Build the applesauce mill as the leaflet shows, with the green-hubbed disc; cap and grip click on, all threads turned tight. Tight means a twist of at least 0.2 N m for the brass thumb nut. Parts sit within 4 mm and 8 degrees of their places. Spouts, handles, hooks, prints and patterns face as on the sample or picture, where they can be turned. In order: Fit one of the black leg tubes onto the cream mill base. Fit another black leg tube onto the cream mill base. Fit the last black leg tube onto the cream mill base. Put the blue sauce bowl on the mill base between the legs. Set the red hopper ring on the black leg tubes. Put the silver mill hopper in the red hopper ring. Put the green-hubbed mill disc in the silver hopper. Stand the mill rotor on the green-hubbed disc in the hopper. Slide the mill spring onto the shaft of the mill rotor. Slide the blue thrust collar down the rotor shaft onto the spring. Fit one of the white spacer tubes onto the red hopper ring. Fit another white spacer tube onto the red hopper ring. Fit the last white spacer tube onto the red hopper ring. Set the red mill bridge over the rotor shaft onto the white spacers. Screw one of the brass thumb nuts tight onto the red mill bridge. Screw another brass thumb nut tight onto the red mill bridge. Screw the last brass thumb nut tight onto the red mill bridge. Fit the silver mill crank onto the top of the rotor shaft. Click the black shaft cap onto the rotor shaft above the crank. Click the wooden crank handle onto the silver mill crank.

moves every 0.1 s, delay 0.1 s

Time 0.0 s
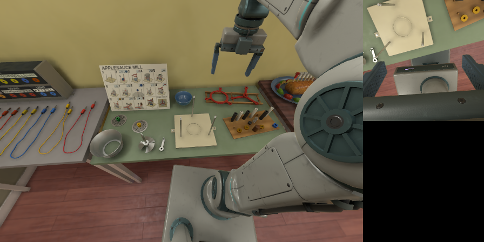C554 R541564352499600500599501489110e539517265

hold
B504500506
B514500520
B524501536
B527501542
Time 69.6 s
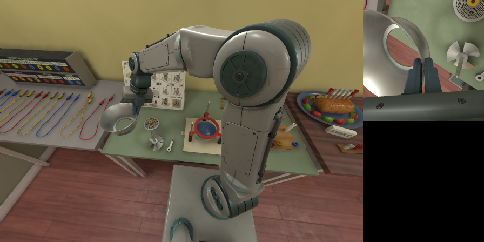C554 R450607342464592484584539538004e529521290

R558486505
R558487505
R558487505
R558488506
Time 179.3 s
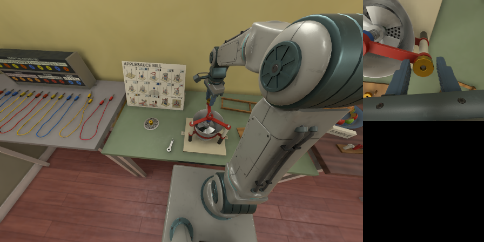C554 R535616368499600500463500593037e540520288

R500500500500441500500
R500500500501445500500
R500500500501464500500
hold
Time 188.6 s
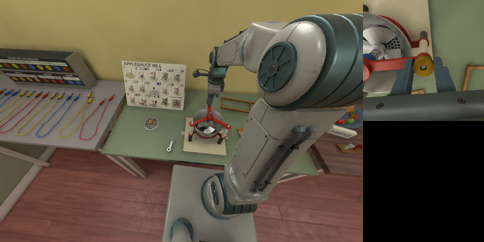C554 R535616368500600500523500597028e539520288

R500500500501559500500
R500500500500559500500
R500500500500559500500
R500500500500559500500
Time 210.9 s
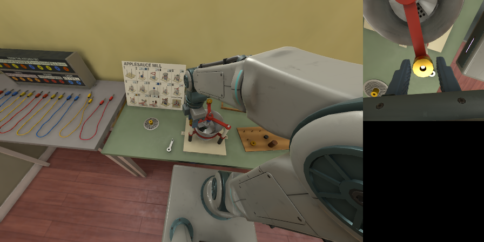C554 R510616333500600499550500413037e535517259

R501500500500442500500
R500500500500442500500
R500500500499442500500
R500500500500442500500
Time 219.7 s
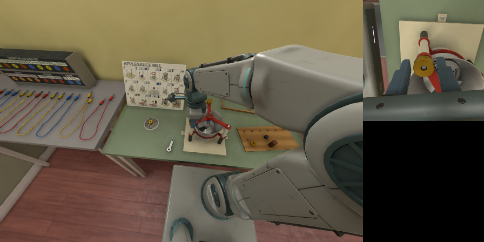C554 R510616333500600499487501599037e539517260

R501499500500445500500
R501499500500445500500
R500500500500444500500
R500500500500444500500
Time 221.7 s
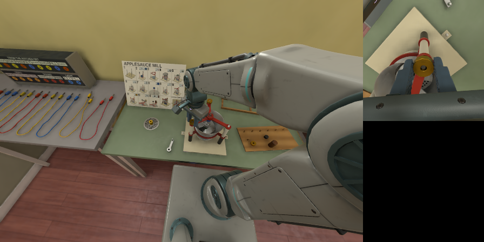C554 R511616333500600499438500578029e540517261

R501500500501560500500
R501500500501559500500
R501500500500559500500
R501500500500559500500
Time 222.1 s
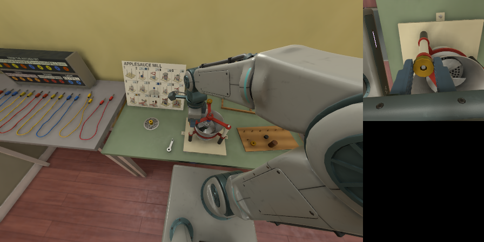C554 R511616333499600500526501597029e538517260

R501500500500560499500
R501500500500559499500
R501500500500559500500
R501500500501559500500
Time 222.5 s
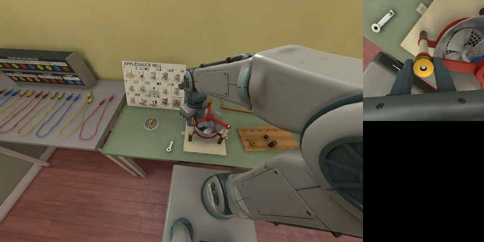C554 R511616333500600499584501555029e538517260

R501500500500559500500
R501500500500559500500
R501500500500559499500
R501500500500560499500
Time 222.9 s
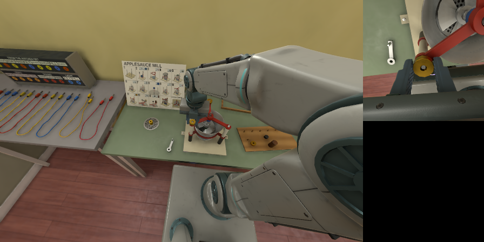C554 R511616333499600499597500475029e537517259

R501500500500560499500
R501501500500559499500
R501501500500559499500
R501501500500559499500
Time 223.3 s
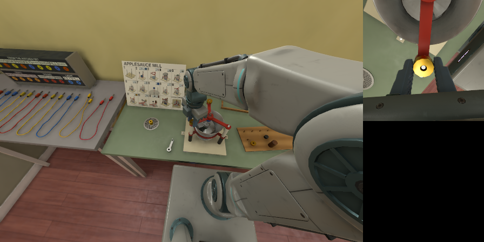C554 R510616333500600499536500407029e535517259

R501501500500559500500
R501501500500559500500
R501501500500559499500
R501501500500559499500e492500497
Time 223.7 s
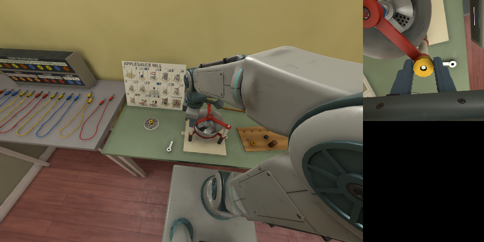C554 R510616333499600499455499410029e534517259

R501501500500559499500
R501501500501547500500
R501501500501525500500
hold
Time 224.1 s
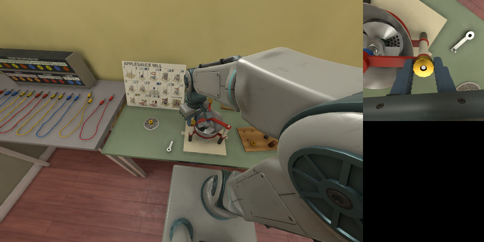C554 R510616333499600500412499453029e532517258

hold
hold
R500500500500500500500
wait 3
R500500500500500500510
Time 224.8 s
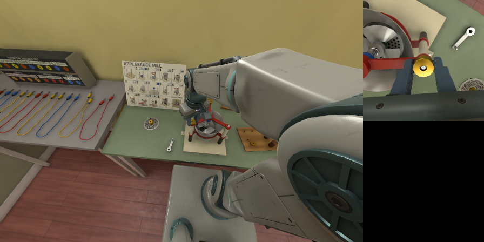C554 R510616333499600500411499455029e531517258

R500500500500500500508
hold
hold
R501500500500491499500
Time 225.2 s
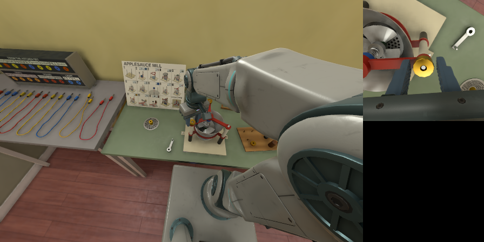C554 R510616333499600500411499455037e531517258

R501500500500472499500
R500500500499456500500
R500500500499449500500
R501500500500448500500
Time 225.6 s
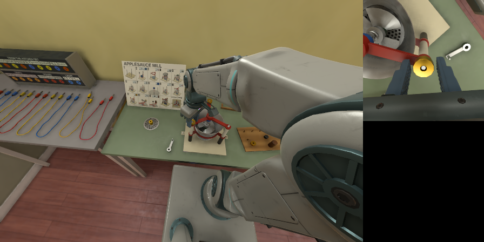C554 R510616333500600499437499422037e532517258

R500500500500447500500
R500500499500447500500
R500500500500447500500
R500500500500448500500
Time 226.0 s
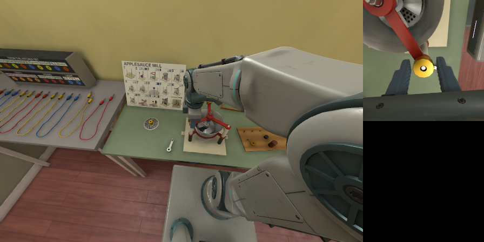C554 R511616333500600500507500400037e534517258

R500500500499448500500
R500500500499447500500
R500500500499447500500
R500500500500447500500
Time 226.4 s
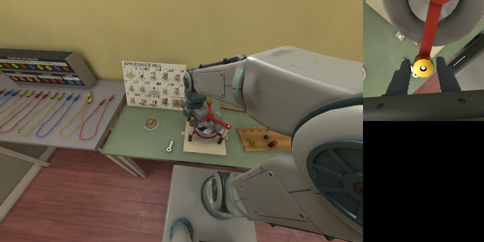C554 R510616333500600499579500438037e535517259

R500500500500448500500
R500500500500448500500
R501500500499447500500
R500500500499447500500
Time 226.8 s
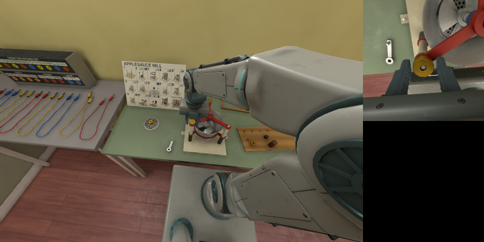C554 R511616333500600500600500507037e537517260

R500500500499447500500
R500500500500455500500
R500500500500474500500
hold
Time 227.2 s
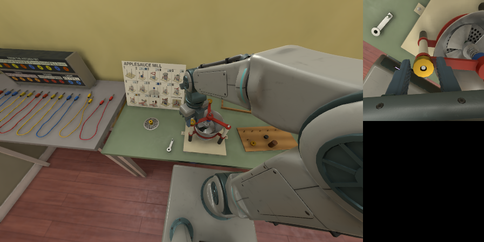C554 R510616333500600499578500562037e537517260

hold
R500500500500500500478
hold
hold
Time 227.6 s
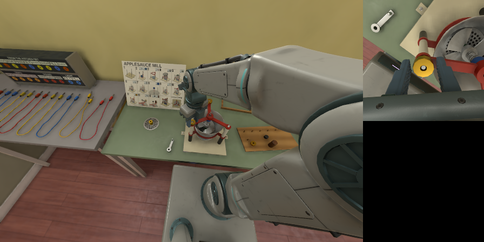C554 R510616333500600499578500563029e537517260

hold
R501500500500508500500
R501500500500527500500
R501500500500544500500
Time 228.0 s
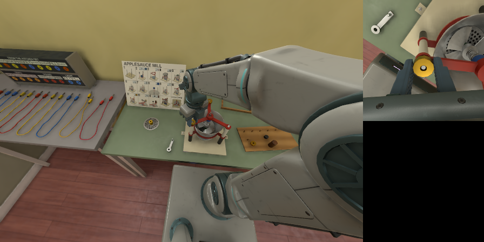C554 R511616333500600499586500550028e537517260

R501500500500551500500
R501500500501552500500
R501500500501553500500
R501500500500553500500
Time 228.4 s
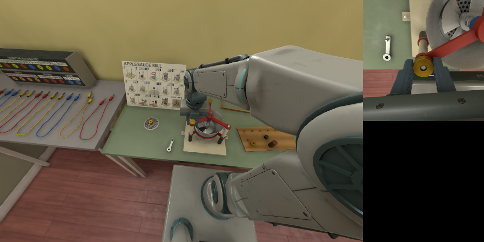C554 R511616333500600500598500480028e536517259

R501500500500553500500
R501500500500552500500
R501500500500552500500
R501500500500549500500
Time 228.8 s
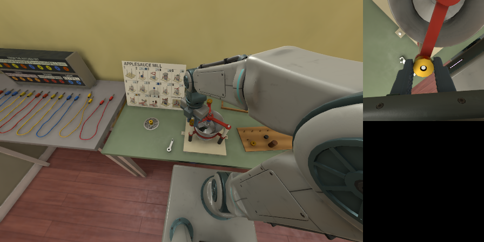C554 R510616333500600499559500419028e535517259

R501500500500542500500
R501500500500535499500
R501500500500532499500
R501500500500531500500
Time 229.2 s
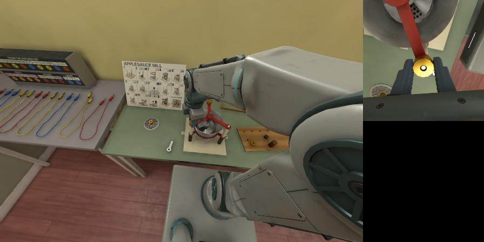C554 R510616333500600499515499401028e535517259

R501500500500531500500
R501500500500528500500
R500500500500489500500
hold
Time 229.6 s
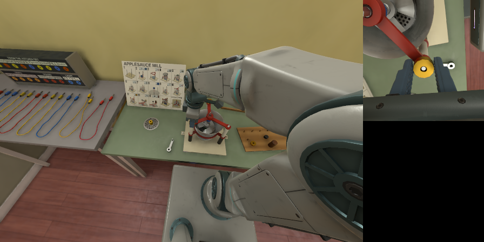C554 R511616333500600499478499402029e534517259

hold
hold
hold
R500500500500504500500
R500500500500508500500
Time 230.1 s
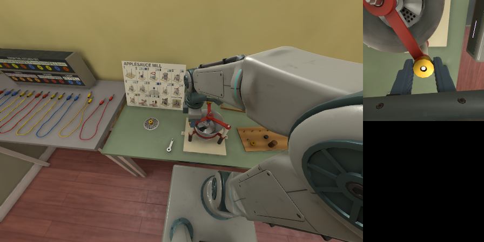C554 R511616333500600499498499400028e534517259

hold
R500500500500504500500
hold
hold
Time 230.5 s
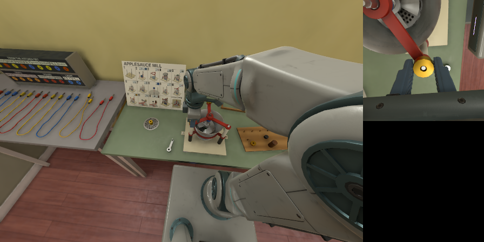C554 R510616333500600499492499400029e534517259

R500500500500501500515
hold
hold
hold
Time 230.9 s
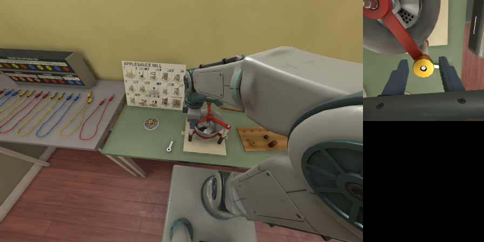C554 R510616333500600499491499400044e534517259

R500499500
R500495500
R500489500
R502479500500499500500
R505470500500498500500
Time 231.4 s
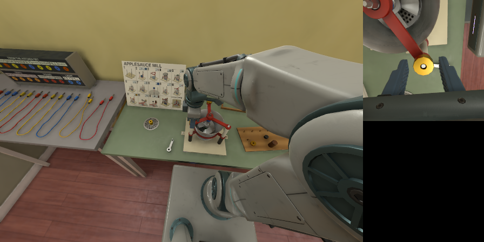C554 R510614333500600499491499400044e534517258

R513467499500494500500
R523471498500490500504
R533483498500486500500
R539496498500483500500
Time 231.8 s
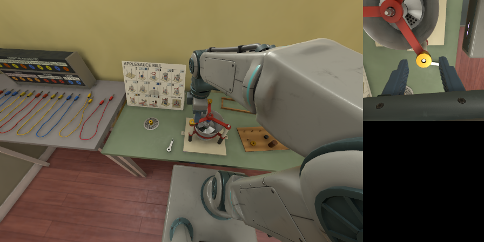C554 R515602333499600500499500400044e534518251

R541505497499481500500
R542508497499480500500
R543510497500480499500
R543510498500480499500
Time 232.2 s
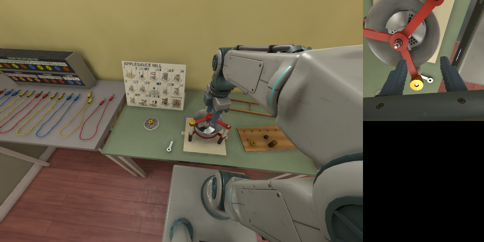C554 R532602332499600499524500403048e535518248

R542510497500481500500
R543509498500481500500
R543509497500480500500
R543509497500480499500
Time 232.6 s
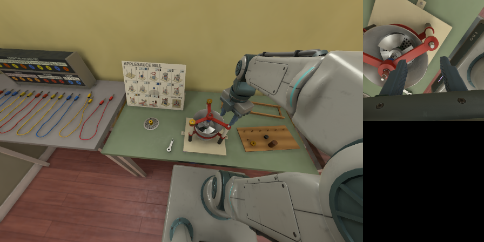C554 R551607331499600500553500415048e537518250

R542510497500480499500
R542510498500481500500
R543509498500481500500
R543509498500480499500
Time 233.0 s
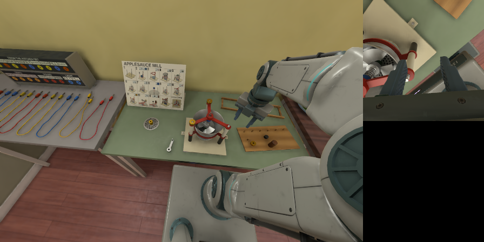C554 R567610330499600500572500430048e539517254

R542511497500480499500
R542513497500480500500
R542521498500481500500
R540530498501482500500
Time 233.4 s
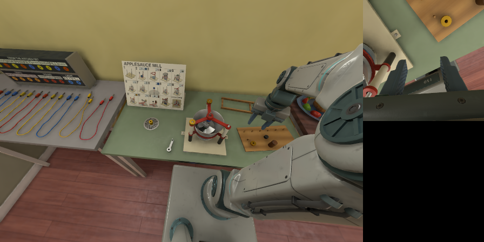C554 R586616329499600500590501456048e544517266

R533541498500485499500
R524548498500489499500
R514552499500493499500
R507552500500496500500
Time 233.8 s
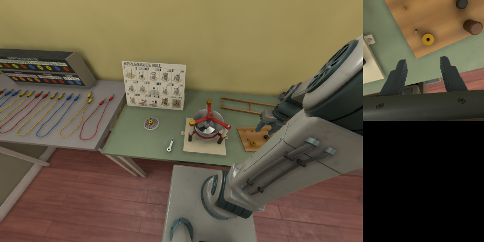C554 R598630329499600500596500473048e549518278

R503547500
R501539500
R500526499
R499516500
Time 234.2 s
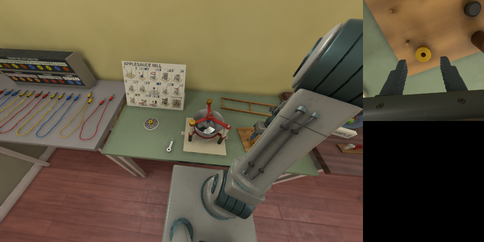C554 R600650328499600499597500476048e557523293

hold
R499502500
R500500500
hold
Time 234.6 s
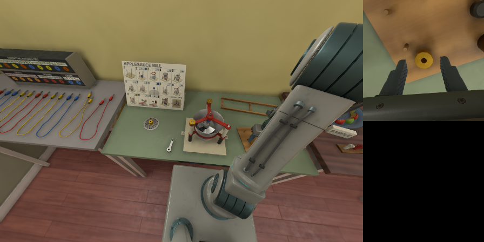C554 R600654328500600500597500476048e558524296

hold
R500503500
R500506500501499500500
R500511500
R500514499
